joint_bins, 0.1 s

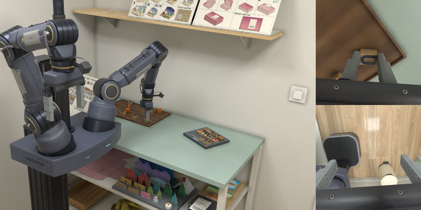R joints 12 6 3 65 -21 105 -15, 388 -402 501, 0 0 -100, 0 -100 0, 110. L joints 60 44 -48 97 54 41 -90, 41 623 31, 0 -1 -100, 68 -74 1, 29. Torso joints 580. Base. Camera 1079 -1089 892, -46 81 -36, 86 51 5

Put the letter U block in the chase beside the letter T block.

128 128 128 128 128 128 128 255 127 125 126 129 126 129 129 53 128 128 128 128
